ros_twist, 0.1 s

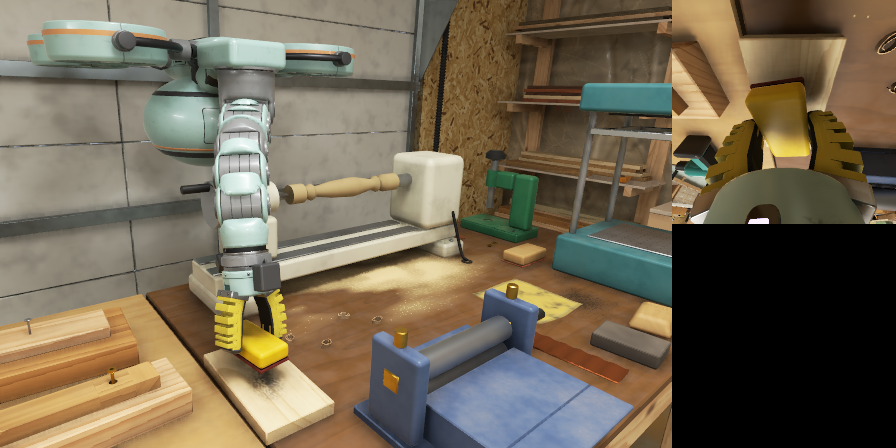R 741 -253 70, 27 -9 -96, -11 99 -12, 47. Camera 1260 -514 405, -76 59 -28, 61 79 3

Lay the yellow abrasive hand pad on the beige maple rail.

twist: {linear: {x: 0.004, y: 0.004, z: -0.067}, angular: {x: -0.04, y: -0.02, z: -0.01}}
gripper: {position: 0.038}
